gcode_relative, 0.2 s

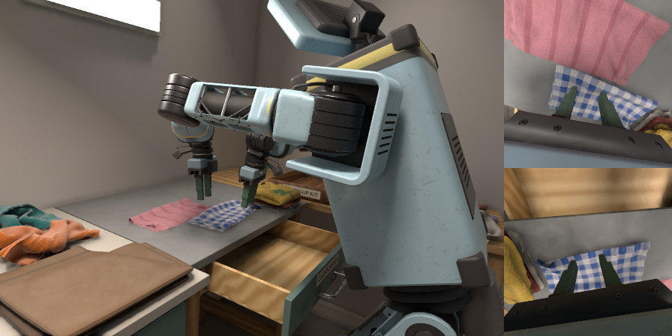R 417 -36 883, 14 1 -99, -20 98 -2, 40. L 539 38 894, -11 -1 -99, 26 -97 -2, 40. Base. Camera -157 792 1192, 55 -81 -19, -82 -57 7

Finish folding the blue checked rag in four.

T1 G91 G1 X6.3 Y0.3 Z-2.7 A0.3 B-0.3 C-1.6 S39.8
T2 G91 G1 X-0.2 Y-14.2 Z-6.2 A-0.3 B0.4 C-2.2 S39.9
